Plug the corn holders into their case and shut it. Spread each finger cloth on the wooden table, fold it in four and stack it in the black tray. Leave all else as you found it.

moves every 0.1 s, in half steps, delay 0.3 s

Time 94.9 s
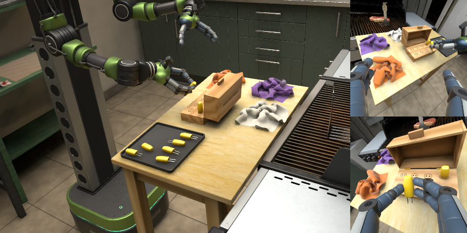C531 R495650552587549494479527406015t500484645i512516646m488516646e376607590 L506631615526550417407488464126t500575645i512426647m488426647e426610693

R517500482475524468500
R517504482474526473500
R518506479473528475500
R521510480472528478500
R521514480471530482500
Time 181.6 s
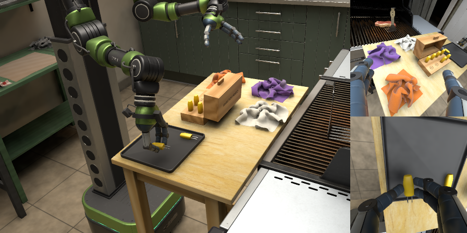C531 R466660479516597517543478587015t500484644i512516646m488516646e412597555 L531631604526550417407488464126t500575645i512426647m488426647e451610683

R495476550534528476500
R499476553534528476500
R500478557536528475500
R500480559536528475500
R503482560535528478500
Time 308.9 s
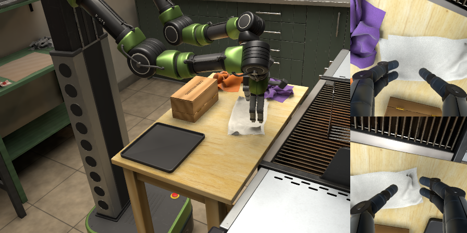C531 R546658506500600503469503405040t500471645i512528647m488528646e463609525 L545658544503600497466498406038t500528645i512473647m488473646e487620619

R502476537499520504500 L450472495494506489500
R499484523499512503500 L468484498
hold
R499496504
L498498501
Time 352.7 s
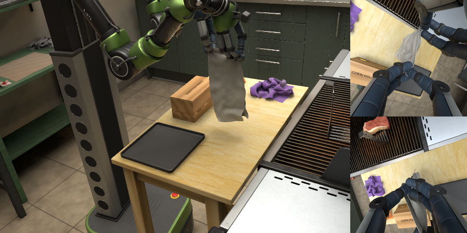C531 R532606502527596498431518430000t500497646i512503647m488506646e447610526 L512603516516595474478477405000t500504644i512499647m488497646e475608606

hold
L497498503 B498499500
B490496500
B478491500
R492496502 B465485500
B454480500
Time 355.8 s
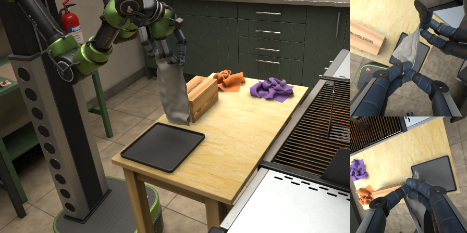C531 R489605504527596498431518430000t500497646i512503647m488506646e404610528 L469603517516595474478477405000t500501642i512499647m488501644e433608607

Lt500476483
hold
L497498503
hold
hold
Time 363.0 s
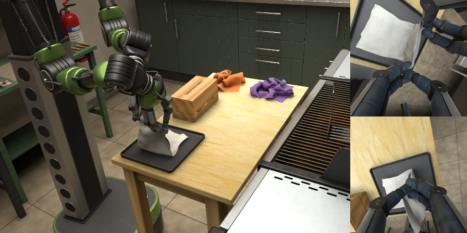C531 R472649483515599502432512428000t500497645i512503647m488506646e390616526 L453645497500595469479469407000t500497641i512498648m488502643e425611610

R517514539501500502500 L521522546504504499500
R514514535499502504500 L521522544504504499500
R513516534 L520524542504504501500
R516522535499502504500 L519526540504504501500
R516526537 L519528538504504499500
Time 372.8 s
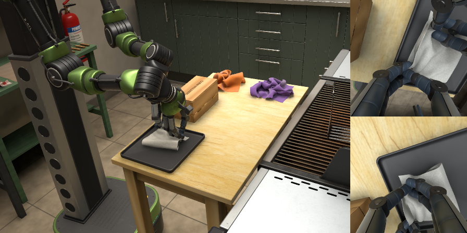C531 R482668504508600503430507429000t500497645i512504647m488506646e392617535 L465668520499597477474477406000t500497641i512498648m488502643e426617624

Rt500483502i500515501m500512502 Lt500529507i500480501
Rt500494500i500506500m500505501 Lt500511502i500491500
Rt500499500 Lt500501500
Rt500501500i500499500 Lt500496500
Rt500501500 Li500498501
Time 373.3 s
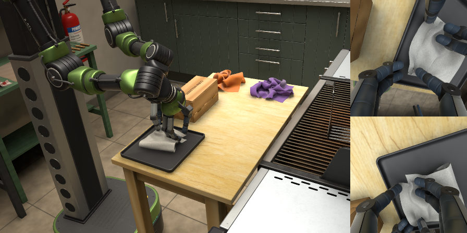C531 R482668504508600503430507429025t500478646i512520646m488520646e392617535 L465668520499597477474477406025t500524646i512481646m488482646e426617624

R499496503 L499498503
hold
R499496503 L499496503i500498501
R499496503 Li500498501
R499494503 L499494503
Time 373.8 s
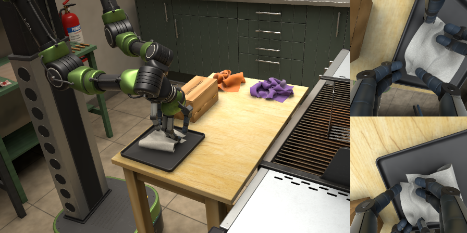C531 R482668504508600503430507429024t500478645i512520646m488520647e392617535 L465668520499597477474478406024t500521646i512480646m488480647e426617624

R501484502 L499486504
R501474504 L502474506i500499501
R502458508 L502458508i500501500
R503450510 L502450508
R502450508 L502450508i500502499
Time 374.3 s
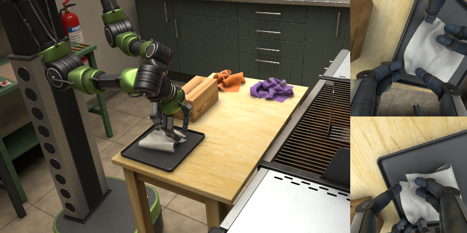C531 R483666504508600503430507429024t500479645i512520646m488520647e392617535 L466666520499597477474477406025t500521646i512478647m488480647e426618624

R502460506 L502460508
R499476504 L502474506
R499486504
hold
hold
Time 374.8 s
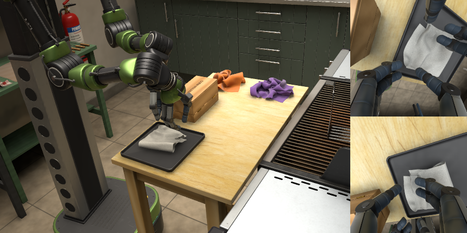C531 R483658505508600502430507429024t500479645i512520646m488520647e393617535 L466658521499597477474477406024t500521646i512480646m488480647e426618624

hold
R494500494499494503500 L499494504
R486502483499488503500 L501488508
R477504468497480505500 L503480516
R470506455496474508500 L507472521
R466506448496470508500 L509466527
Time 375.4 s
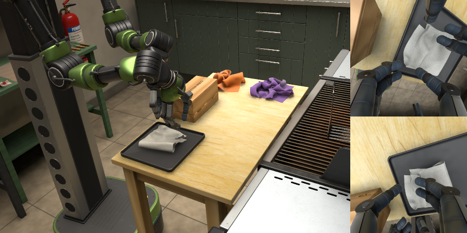C531 R483657504507600502431507427024t500479645i512520646m488520647e394617534 L466657522499597477474477406024t500521646i512480646m488480647e426618624

R464510447496468508500 L513460532
R469516456496472508500 L515450539
R474524466496480506500 L517444545
R482534478497488503500 L514452537
R489540487 L509466529
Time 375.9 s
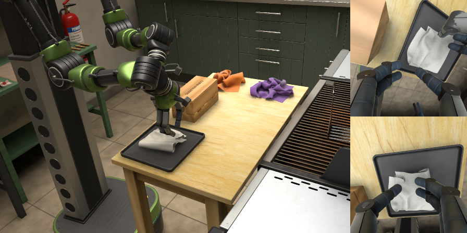C531 R477659495503600501445503417024t500479645i512520646m488520647e396615530 L468652525499597477474477406024t500521646i512480646m488480647e426618626

R494540494 L507470523
R496532499 L508468525
R498524501 L509470522
R497518503 L506476519
R499510503 L502486514
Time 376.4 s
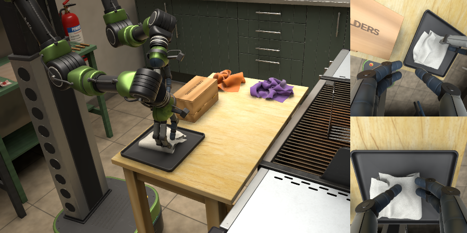C531 R474666490500600500453500412024t500479645i512520646m488520647e396614527 L471643532499597477474477406024t500521646i512480646m488480647e427619628

R499504503500500500500 L501492508
hold
hold
R497486503
R494472506
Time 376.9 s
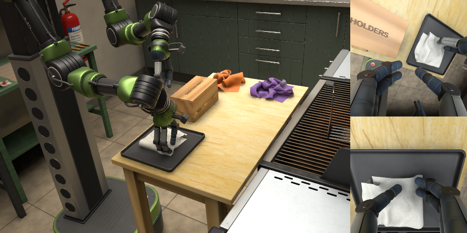C531 R474670490500600500453500412024t500479645i512520646m488520646e396614527 L472639535499597477474477406024t500521646i512480646m488480647e427619629

R483454512
R468446519500502500500 L499498503
R445456531500504500500
R425476541501508502500
R420500545501508502500
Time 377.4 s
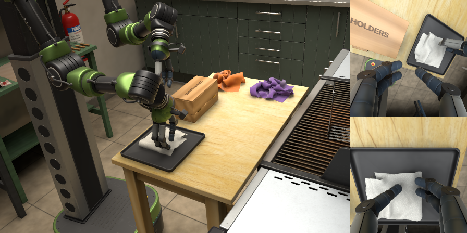C531 R472665491500600500453500412024t500479645i512520646m488520647e395614528 L472639535499597477474477406024t500521646i512480646m488480647e427619629

R426516543500508500500
R447532532
R468542519
R486540509
R494532506
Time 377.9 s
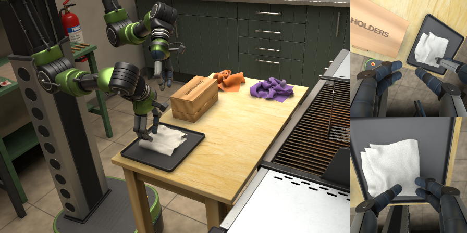C531 R457664499501600500448500414024t500479645i512520646m488520647e381621538 L472638535499597477474477406024t500521646i512480646m488480647e427619629

R497518503
hold
hold
hold
hold
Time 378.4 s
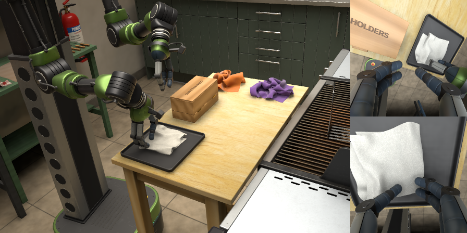C531 R456670500500600500448500415024t500479645i512520646m488520646e379621539 L473639535499597477474477406024t500521646i512480646m488480647e428619629

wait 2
R499486503t500496500i500505501m500505501 L507498508t500504499i500496500m500496500
R499468503i500506501m500506501 L518496517
R501442504m500506500 L537494530502500499500t500503500
R506422504i500502500m500502500 L554492541
R521412514500502500500i500500499 L571492555504500499500
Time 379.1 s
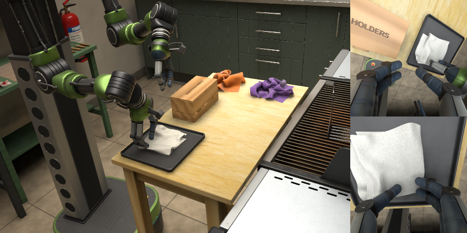C531 R455669500500600500448500415028t500477645i512522647m488522647e379621539 L473639536499597477474477406027t500523646i512478646m488479647e428619629

R540410525502506499500m500499500 L584492565504500499500
R563418538501510497500i500499500 L591492571504498501500
R578424546501512497500 L593494572504498501500
R588430551503514497500 L593494572
R591434554503514497500 L596496574506500498500
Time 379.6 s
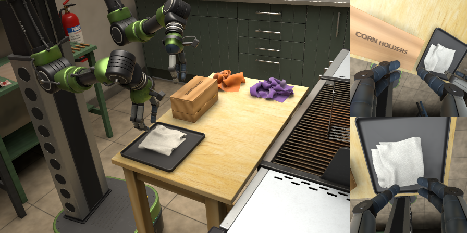C531 R461651503501600500446501416032t500475645i512524646m488525647e384620537 L488637547500598479474480406031t500525646i512476646m488476647e434617630

R591444560503514495500 L596496576506500498500
R591454565503514495500 L598498575506498498500
R589468572503514495500 L596500574506498498500
R589480578501514496500 L593502571
R589492584501514496500 L579502562504500499500
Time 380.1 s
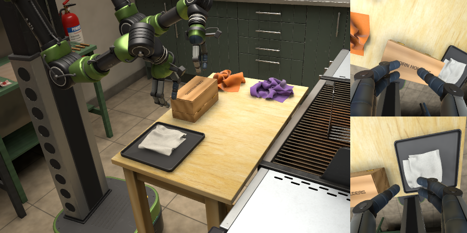C531 R478640513503600501438503421032t500475645i512524647m488525647e394617536 L507637560500598482474482405032t500525646i512476646m488476647e442615631

R589500586501514496500 L568502553504500499500
R589502586503514495500 L558504548
R588504587503512495500 L555504545504498499500
R588504587503512495500 L554504541
R588504587503512495500 L554502541504498499500
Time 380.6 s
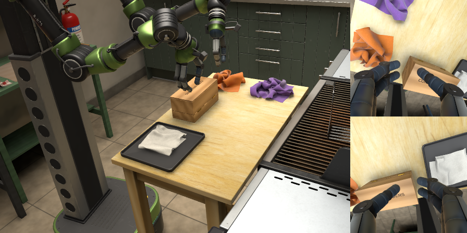C531 R500637531505600502430505429032t500475645i512524647m488525647e406612540 L526638574500599485475485404032t500525646i512476646m488476647e454610633

R584504584503512495500 L551502540
R577504576501512496500 L548502537
R563502564501510496500 L537502530502500499500
R545500548501508496500 L528500522
R526500527 L514498512
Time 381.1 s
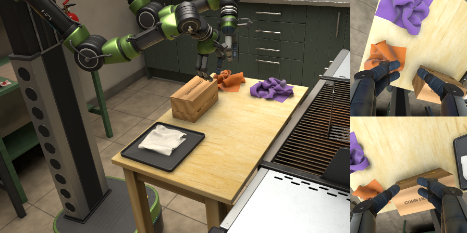C531 R517638547507600503425507434032t500475645i512524647m488525647e415607545 L536639582501599486476487404032t500525646i512476646m488476647e460606635

hold
hold
hold
hold
hold
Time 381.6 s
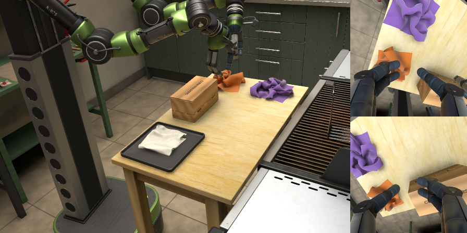C531 R525639555509600503422508438032t500475645i512524647m488525647e421603549 L541639586501599487476488404032t500525646i512476646m488476647e464604636

hold
R495498497
L495498497
hold
hold
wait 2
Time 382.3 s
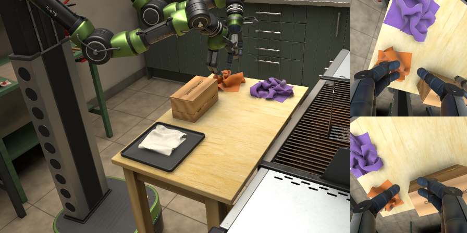C531 R525639555509600503422509438032t500475645i512524647m488525647e421603549 L541639586501599487476488404032t500525646i512476646m488476647e464604636

L498500501 B502501499
B509506498
B520512496
B530517493
B537521491
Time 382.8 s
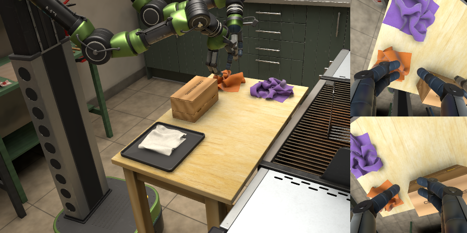C531 R525638554510600503422509438032t500475645i512524647m488525647e422603549 L542639585501599487475488404032t500525646i512476646m488476647e466604636

B542525490
R503500501 L501500502 B545526489
B545526489
B542524490
B537522491
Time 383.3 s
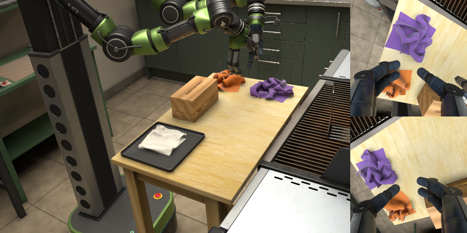C531 R548639551509600502420509441032t500475645i512524647m488525647e444603549 L566640581500599487472488405032t500525646i512476646m488476647e490603634

B529517493
B520512495
B511506497
hold
hold
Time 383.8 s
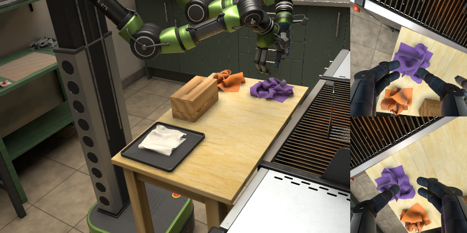C531 R566639548509600502418509443032t500475645i512524647m488525647e461603549 L585639578500599487469488406032t500525646i512476646m488476647e509604633

hold
hold
hold
hold
hold
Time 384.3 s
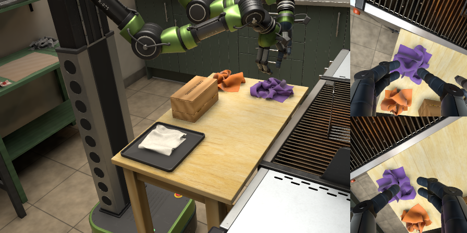C531 R566638547510600502418509443032t500475645i512524647m488525647e463604548 L585638577500599487469488406032t500525646i512476646m488476647e512604632

hold
hold
hold
hold
hold
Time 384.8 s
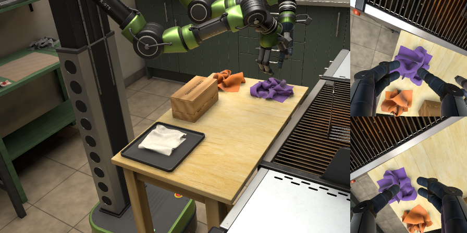C531 R568639547509600502418509443032t500475645i512524647m488525647e464603548 L586639577500599487469488406032t500525646i512476646m488476647e512604632

hold
R498504501 L498504501
R496516499e504516499 L496516499e504516499
R496532499e504532499 L496532499e504532499
R496540499e504542499 L496540499e504542499
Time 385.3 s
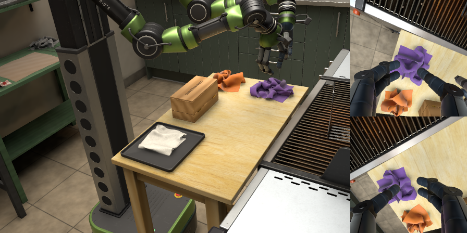C531 R568639547509600502418509443032t500475645i512524647m488525647e464603548 L586639577500599487469488406032t500525646i512476646m488476647e512604632

R497532499e504534499 L497532499e504534499
hold
hold
R496500501
hold
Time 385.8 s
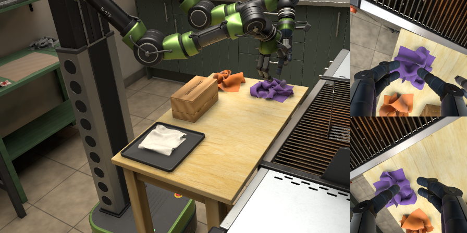C531 R567645547509600502418509443032t500475645i512524647m488525647e464609548 L586646577500599487469488406032t500525646i512476646m488476647e512610632

hold
hold
R499504498500498500500t500502500i500498500m500497500 L499506498502506499500t500499500i500502500m500501500
R500508500500496500500t500504499i500496499m500496499 L501514496504512499500
R502516499502492499500t500502500i500499500m500498500 L504526492506522498500
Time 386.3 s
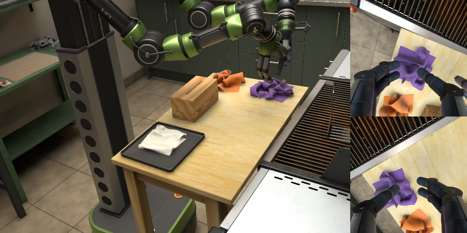C531 R567646547509600502418509443032t500475645i512524647m488525647e464610548 L586646577500599487469488406032t500525646i512476646m488476647e512611632

R503522501503488501500t500506499i500495499m500495499 L505536490508528499500
R504528499503486501500t500499500i500501500m500501500 L508542487510534499500
R506530500503484501500m500501500 L508548487512538498500
R506536500504480501500t500497501 L508550485511538496500
R509542501504478501500 L506554487511536496500
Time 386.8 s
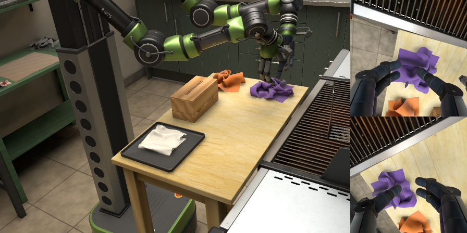C531 R568649547509600503421509439023t500479645i512520646m488520646e464610548 L587651576499600491457491410029t500524646i512478646m488477647e515608631

R509540501504478501500 L499556492508526498500
R506534500503482501500 L495558497504516499500
R504526501503484501500 L492554502
R502520499503488501500 L492548502
R500514500502492499500 L494536502
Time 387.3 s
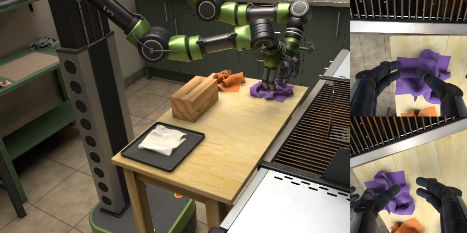C531 R570657547507600507430510429028t500476646i512522646m488522646e468606546 L589662574499600498437498422029t500524646i512478646m488477647e521600625

R500508500502496499500 L496524501
R498504501
R498502501500498500500
hold
Li500499500
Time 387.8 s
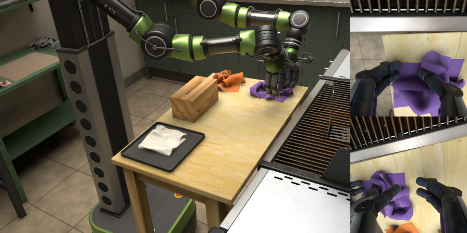C531 R571661548506599509435510424028t500476646i512522646m488522646e471603545 L588671574499600499436499424029t500524646i512478646m488478646e523599624

hold
R496498499
hold
Li500499501
hold
Lt500494499i500504500m500504500
Lt500494500i500505500
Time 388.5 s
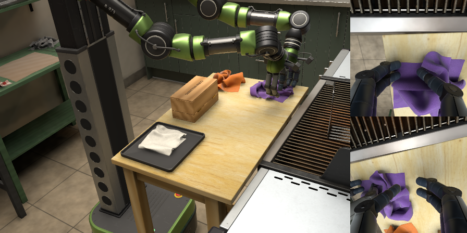C531 R571661548506599509436510424028t500476646i512522646m488522646e471603545 L588671574499600499436499424029t500524646i512478646m488478646e523598624

Li500505500m500504500
Lt500495500i500504500m500504500
Lt500495500i500504500m500504500
Lt500495500i500504500m500504500
Lt500495500i500504500m500504500
Lt500495500i500504501m500504501
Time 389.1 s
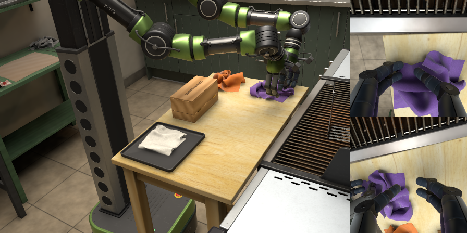C531 R571661548506599509436510424028t500476646i512522646m488522646e471603545 L589671574500600499436499424018t500518646i512483646m488482646e523598624

Lt500495500i500504501m500504501
Lt500495500i500505500m500504500
Lt500495500i500505500m500505500
Lt500495500i500505500m500505500
L494502500t500494500i500505500m500505500
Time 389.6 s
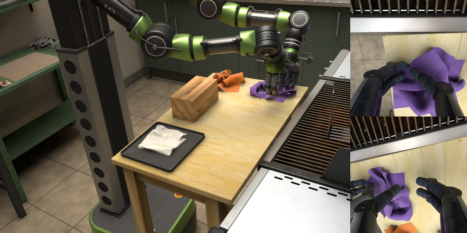C531 R571661548506599509436510424028t500476646i512522646m488522646e471603545 L589671574500600499436499424005t500510646i512489647m488488647e523598624

Lt500494499i500506499m500506499
Lt500498499i500507499m500506499
Li500503498m500507499
Lt500489495i500508496m500507497
Lt500476487i500517491m500516491
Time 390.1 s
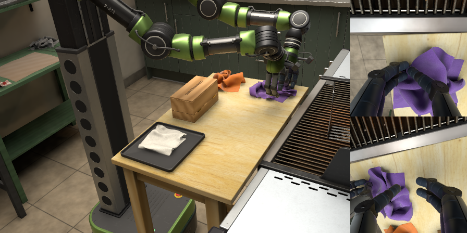C531 R571661548506599509436510424028t500476646i512522646m488522646e471603545 L589671574500600498436499424000t500507647i512492648m488492648e523598624

Lt500466478i500525486m500524486
Lt500466475i500527484m500525484
R498498501 Lt500468476i500526485m500524485
Lt500471479m500523486
hold
hold
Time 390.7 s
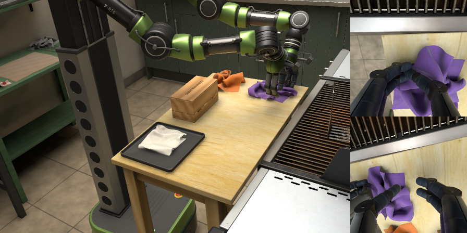C531 R571661547506599509436510424028t500476646i512522646m488522646e471603545 L588671574499600499436498424000t500500644i512497645m488496645e523598624

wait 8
R499502503498500501500 L497490503
R502508506 L498482507
R503512510495498504500 L501480508497498503500
R504514511495496504500 L503480510494496506500t500480484i500517490m500517490
R504514513493496504500 L506480511488494508500t500483487i500514492
R504516513 L506482513486492509500
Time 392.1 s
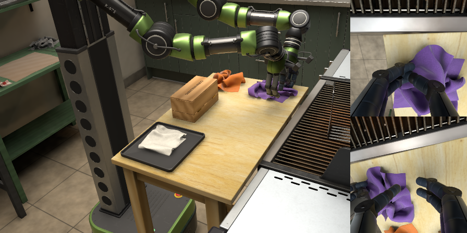C531 R572663548505600508436509424028t500476646i512522646m488522646e472602545 L589670574499600498436498423000t500490638i512506641m488503641e522599625

R504516513494498502500 L507484515485492511500
R506514511494498502500 L507484515485492511500i500514491
R503512510494498502500 L506484513485492511500
R502510508494498502500 L504486511488492508500
L500490506491496505500
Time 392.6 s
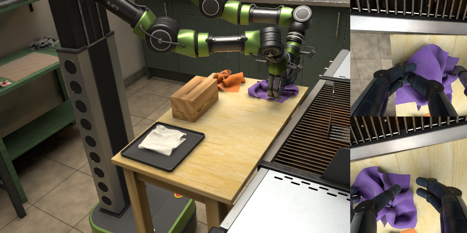C531 R574666551502600504438504422028t500476646i512522646m488522646e476598547 L590667577492599489440486421000t500490639i512505642m488504641e525597628

hold
hold
R496498499500500500500
hold
hold
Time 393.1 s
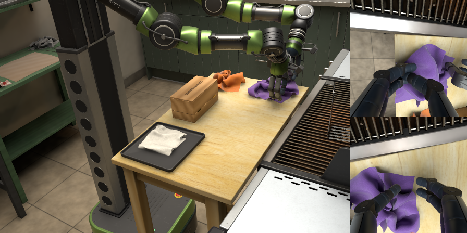C531 R574668552501600501438501421028t500476646i512522646m488522646e478596548 L591665578489598482443479420000t500490639i512506641m488504641e527596630

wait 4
L494496500
hold
hold
hold
R497500503500502500500t500498500i500502500m500503500 L496496501497498503500
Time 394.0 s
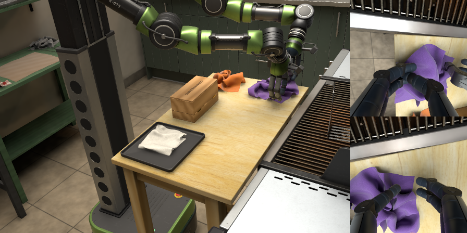C531 R574668552501600501438501421028t500476646i512522646m488522646e478596548 L591665578489598482443479420000t500490639i512506641m488504641e527596630

R499502509500506500500 L496494501494496506500
R502506514500510500500 L499492503488496508500
R506508517500510500500 L499490504487496511500
R508510516500510500500 L497490505487496511500
R505510515500510500500 L497490503488496508500
R504510511 L496492501
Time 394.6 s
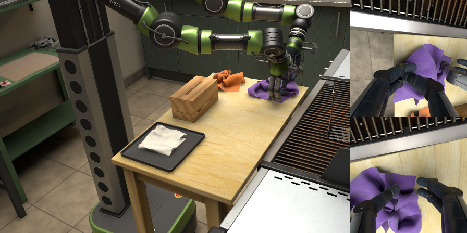C531 R575669553501600501436501423032t500475646i512524646m488524646e478596549 L591665578486597479445475420000t500490639i512506641m488504641e528596631

R498508507 L496494499495498504500
R497504503
hold
hold
hold
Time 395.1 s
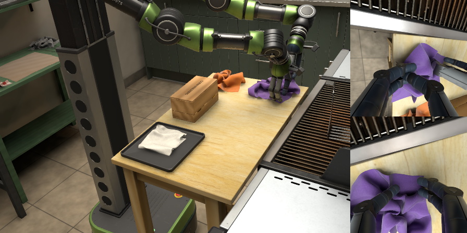C531 R577671556500600501432501427033t500475646i512524646m488525646e481593550 L592663578482594472448466421000t500490639i512506641m488504641e531593632

Rt500505500i500497501m500496501
Ri500496500m500496500
Rt500505500i500495500m500495500
Rt500505500i500495500m500495500
Rt500505500i500495500m500495500
